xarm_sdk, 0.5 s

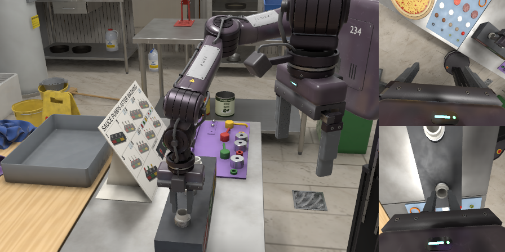R 554 -2 958, 0 0 -100, -90 44 0, 27. L 456 344 1297, 0 0 -100, 0 -100 0, 110. Base. Camera 774 817 1601, -26 -86 -44, -96 29 -2
right.set_servo_cartesian([553.6, -1.9, 958.3, 180.0, -0.2, -116.4])
right.set_gripper_position(211)
left.set_servo_cartesian([456.4, 344.4, 1296.6, 179.9, 0.1, 0.0])
left.set_gripper_position(850)
base.move(0.0, 0.0, 0.0)

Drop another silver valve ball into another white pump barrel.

right.set_servo_cartesian([540.8, -27.8, 997.6, 179.9, -0.3, -116.4])
right.set_gripper_position(250)
left.set_servo_cartesian([456.4, 344.7, 1296.5, 179.9, 0.1, 0.0])
base.move(0.1, 0.1, 0.0)
